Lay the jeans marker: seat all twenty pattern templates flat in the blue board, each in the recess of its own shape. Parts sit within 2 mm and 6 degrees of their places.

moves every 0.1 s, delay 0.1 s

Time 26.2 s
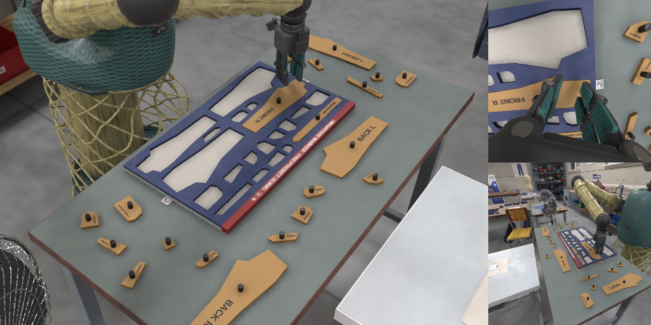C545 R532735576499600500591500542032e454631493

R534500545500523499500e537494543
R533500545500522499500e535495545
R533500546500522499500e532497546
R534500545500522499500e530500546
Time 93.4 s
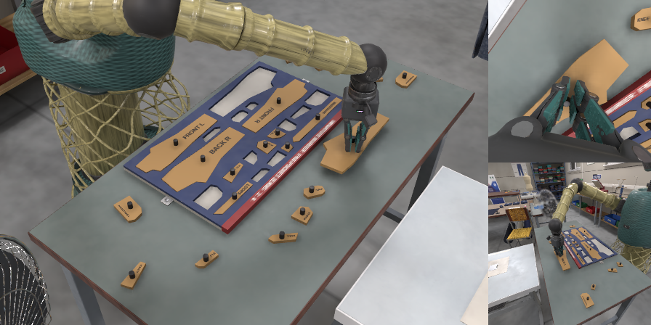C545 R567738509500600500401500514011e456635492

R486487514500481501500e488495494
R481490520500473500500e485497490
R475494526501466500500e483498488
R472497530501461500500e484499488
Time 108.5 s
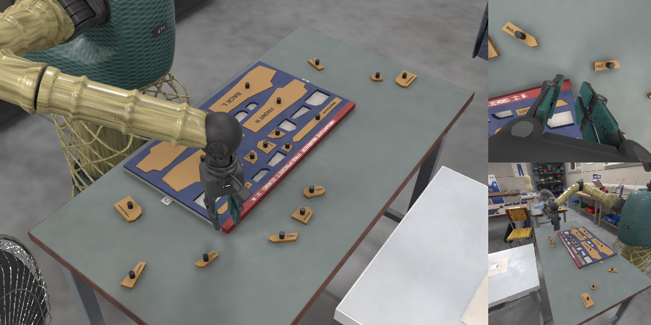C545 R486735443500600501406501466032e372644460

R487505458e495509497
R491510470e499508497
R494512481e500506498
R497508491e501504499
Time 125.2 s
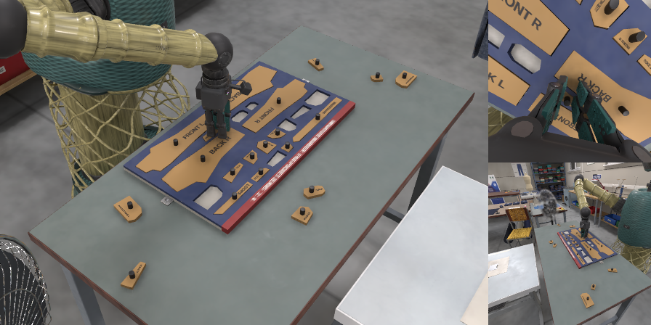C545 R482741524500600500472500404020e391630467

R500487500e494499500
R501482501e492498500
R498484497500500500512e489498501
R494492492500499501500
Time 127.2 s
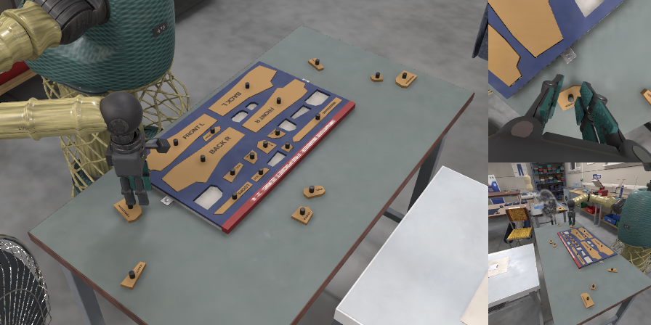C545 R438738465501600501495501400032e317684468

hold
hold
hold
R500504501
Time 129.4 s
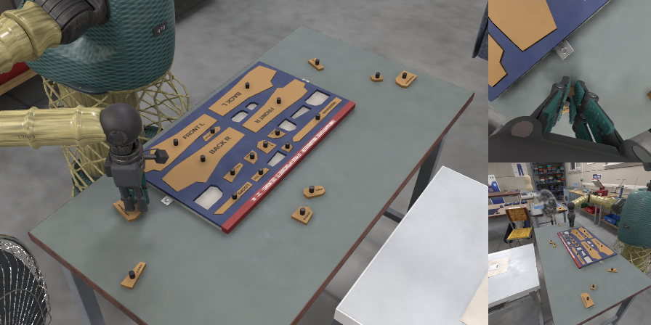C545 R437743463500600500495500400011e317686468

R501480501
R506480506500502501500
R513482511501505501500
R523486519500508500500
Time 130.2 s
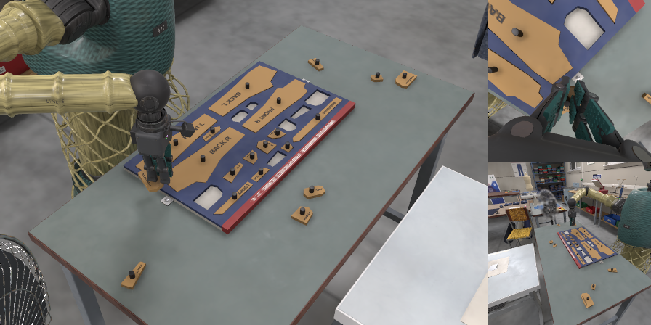C545 R453731476499600499476499403011e332662464

R548500540501517499500e561457498
R548500540501517499500e563461501
R548499540500516499500e564463505
R547499540500516498500e564468509
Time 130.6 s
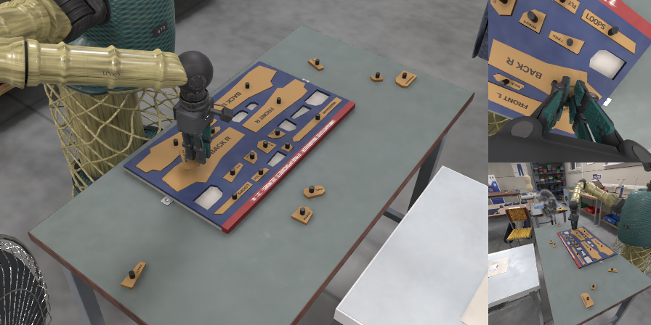C545 R474731493499600500453499412011e360641463

R548500539501517498500e563473511
R548500539501517499500e564476514
R548500540501517499500e564479518
R548500540500517499500e562482521
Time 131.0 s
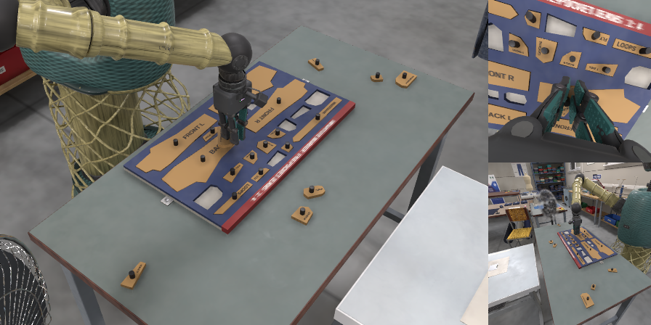C545 R495731510499600500432499426011e389627468

R548499540500516499500e560485523
R548500539501516499500e558487525
R548500539501517499500e556489528
R548500539500517499500e554492530
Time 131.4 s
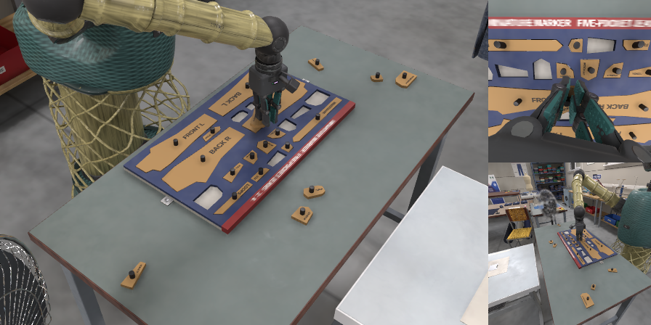C545 R516731527499600500416499446011e416620479

R548499539500516499500e552494532
R548499539500516499500e550496533
R547500539500516499500e548498534
R542502534500515499500e542500532
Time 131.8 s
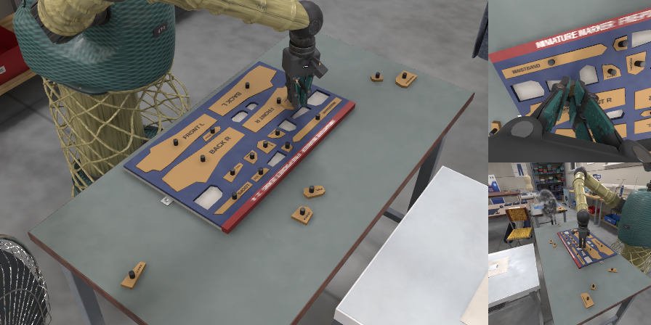C545 R536731544499600500405499468011e440617493

R536504528500513499500e534502528
R526509521500509499500e526505520
R517513514500506499500
R509512506
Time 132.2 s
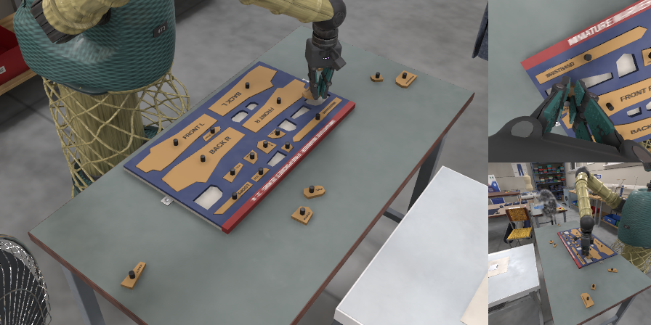C545 R550734555499600500401499484011e456618506

R503509501
R500505500
hold
hold
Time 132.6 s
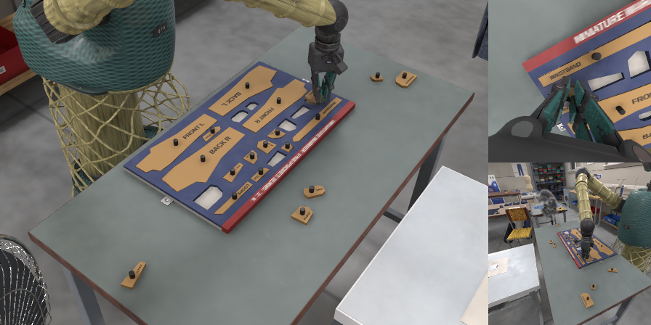C545 R552738556500600500401500485011e460620508

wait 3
R500500500
R499500499
hold
R500500500
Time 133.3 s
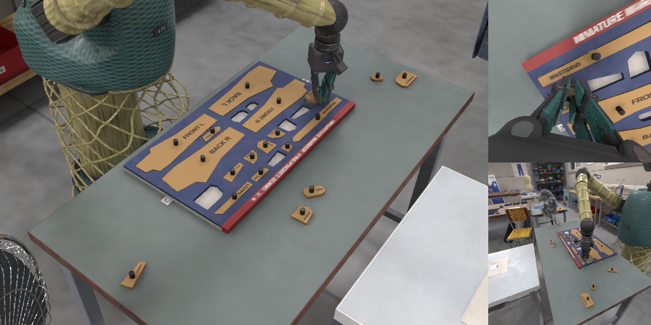C545 R551738556500600500401500485011e460620507

hold
hold
R500501500
R500502501
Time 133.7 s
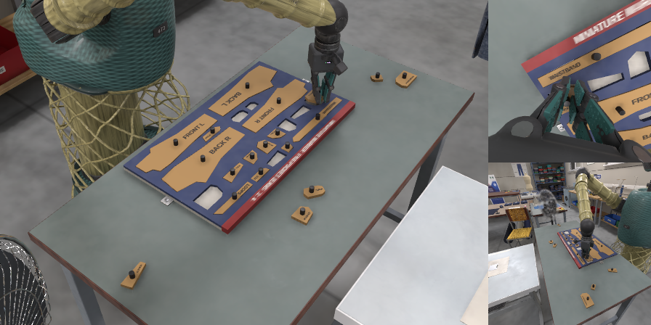C545 R551738556500600500401500485011e460620507

R500503501
hold
R500502500
R500502500
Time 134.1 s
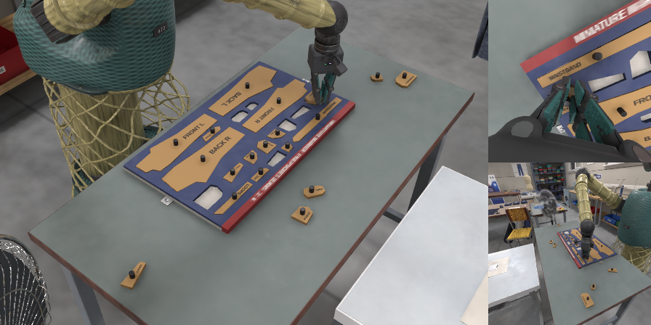C545 R551739556500600500401500485011e460620508

R500504500
R500505500
R500505500
R500503500
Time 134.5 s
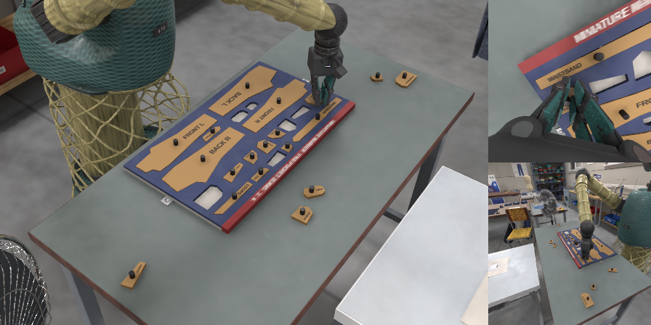C545 R552741556500600500401500485011e461621508

R500502501
Re499503496
hold
hold
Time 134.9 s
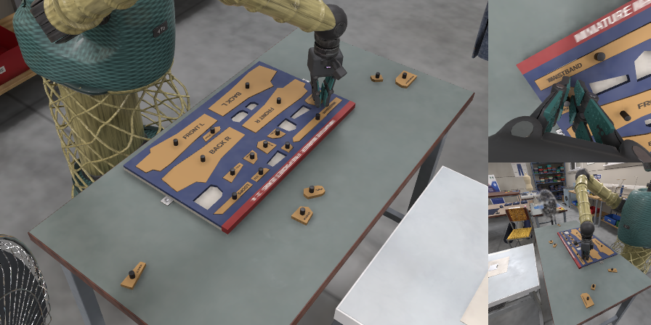C545 R552741556500600500401500485011e461621508

R500500500
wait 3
R500500500500500500510
R500500500500500500509
hold
hold
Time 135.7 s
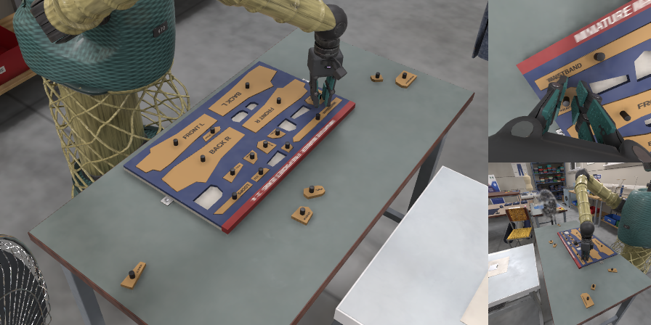C545 R552741556500600500401500485020e461622507

R500499501
R500495501
R500489500
R500482500
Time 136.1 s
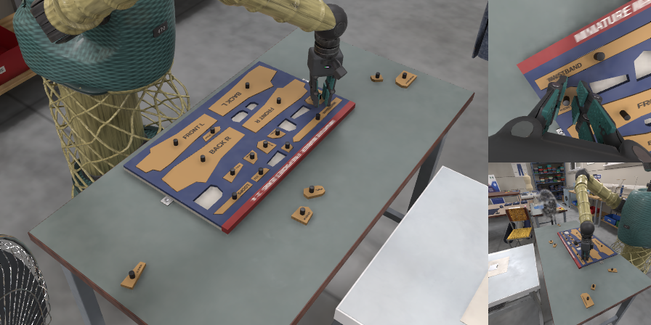C545 R552741556500600500401500485020e461621508

R502482501500500500512
R508490504
R516497507e510507505
R526500510e518512509
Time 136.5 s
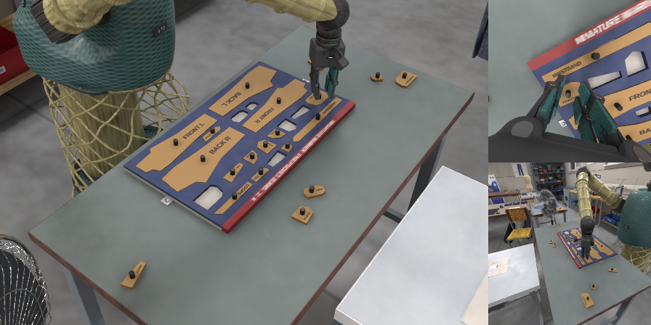C545 R553734557500600500401500485032e459618509

R535501514e525514516
R543500518e531516523
R548500520e533519526
R550500520500500499500e533521528
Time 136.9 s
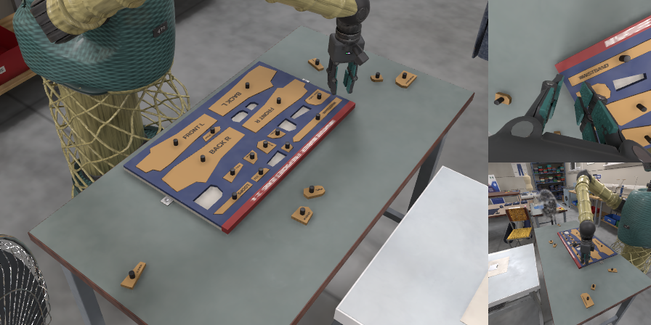C545 R567734563499600500401499485032e470625515

R550501520e533524530
R550501521e532526532
R550500521e532528535
R550500520e531529538
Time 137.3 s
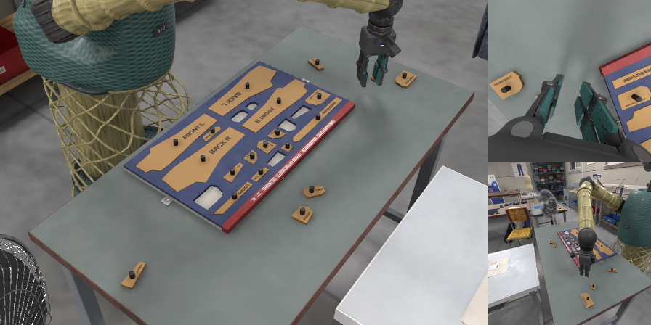C545 R589734571499600500401499485032e485636528

R548501519e529532538
R542504517
R534508514
R524511510
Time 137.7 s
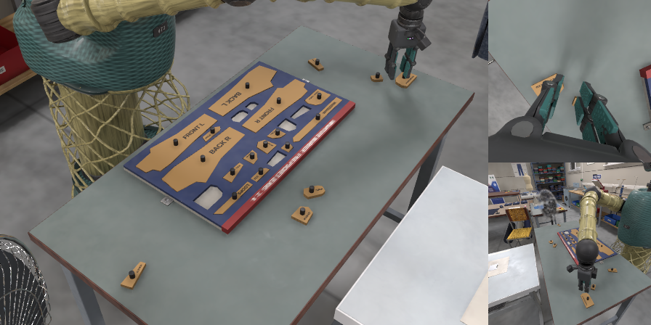C545 R609735579499600501401499485032e498650545

R515511506
R507507502
hold
hold
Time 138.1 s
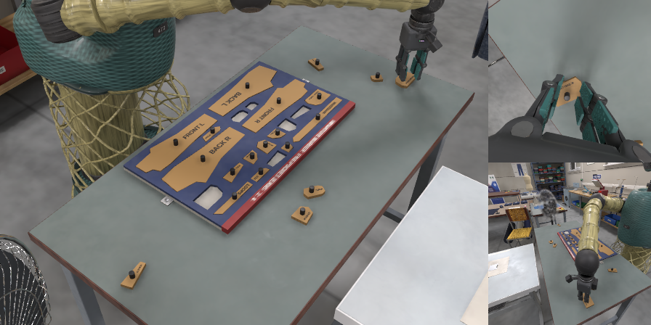C545 R617739582499600500401500485032e502658553

R500504500
R500509500
R499510500
R499508500
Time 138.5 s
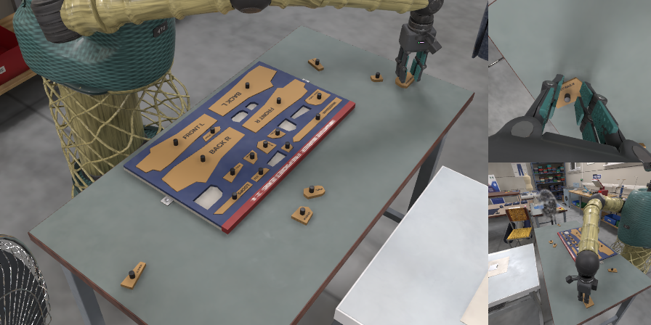C545 R617741582500600500401500485032e502658553

R499506500
R500504500
hold
R500500500500500500490
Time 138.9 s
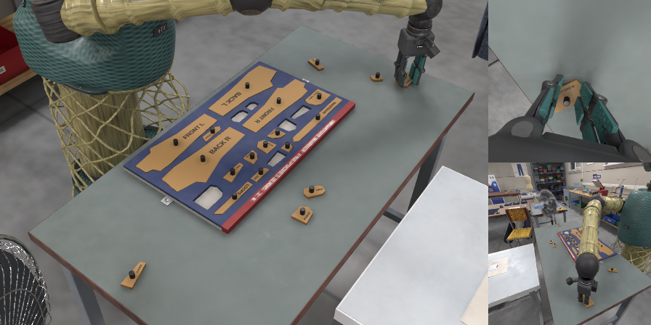C545 R616744582500600500401500485032e503659553

R500500500500500500468
hold
hold
hold
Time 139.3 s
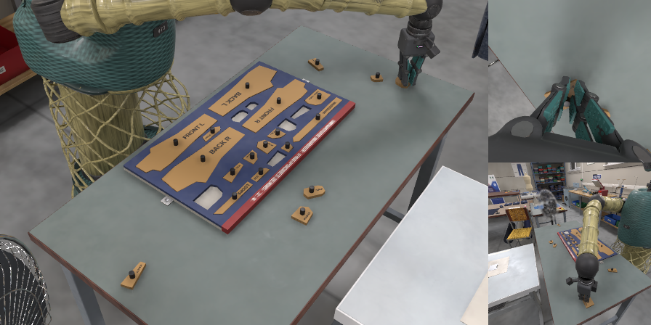C545 R616744582500600500401500485011e503659553

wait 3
R500496500
R500490500
R500483500e498494499
R498479499e498492497
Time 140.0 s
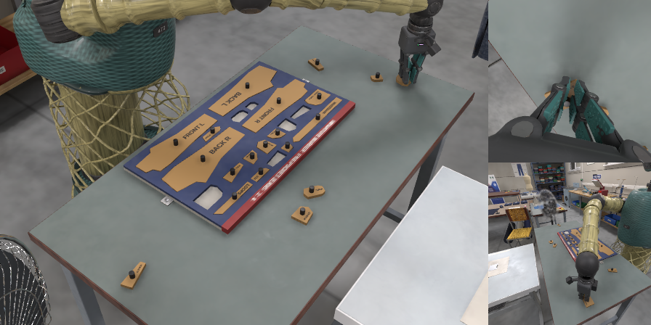C545 R616741582500600500401500485011e502658553

R493480495500496500500
R487483490500491500500
R477487483500485500500
R468492475501480501500e478477458
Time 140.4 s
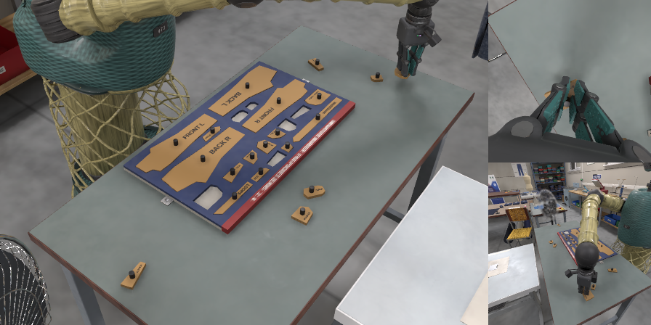C545 R612733579501600500403501476011e500652549

R460495467501474501500e472479448
R454498463501470501500e467481444
R451499461500468501500e464484444
R451499461500468501500e462488446
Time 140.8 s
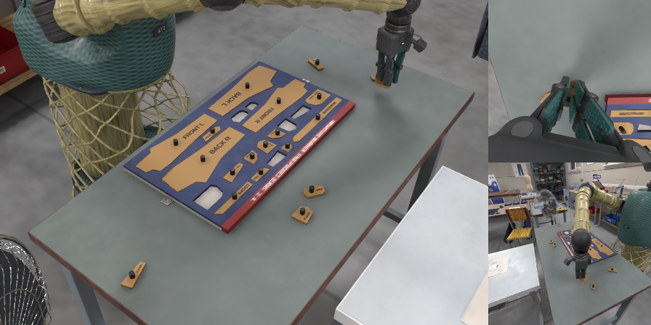C545 R595732565501600500420501440011e488642528

R451499461500468501500e461492448
R451500461500467501500e459495450
R451499461500468501500e458498452
R451499461500468502500e456501454
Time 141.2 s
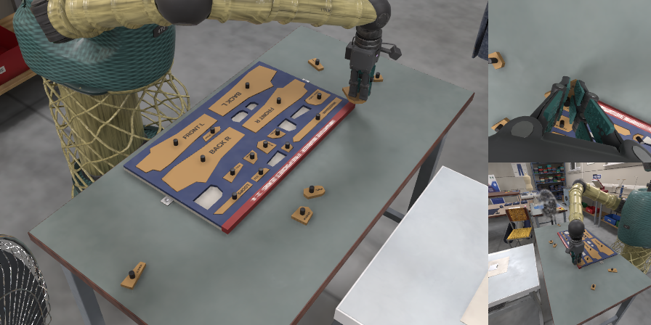C545 R573731548501600500458501409011e470637505

R451500461500468502500e455503457
R451501460500468501500e453505459
R451500460500468501500e450506461
R451500461500468501500e449508464
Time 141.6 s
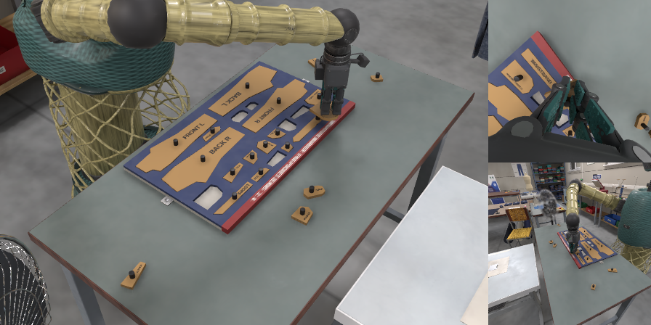C545 R552731531501600500504500400011e450638486

R451500461500467501500e448510466
R452500461499468501500e447511469
R451500460499468501500e445512472
R451500461500468501500e445513476
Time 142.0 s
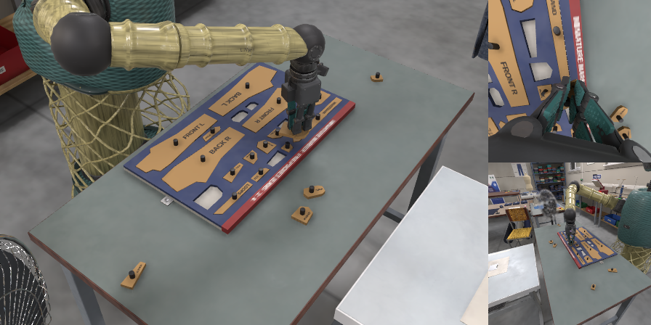C545 R531731515501600500550500413011e426642470

R451500461500467501500e443515478
R451500461500468501500e442516481
R451500460499468501500e441518484
R451500460499468501500e441519487
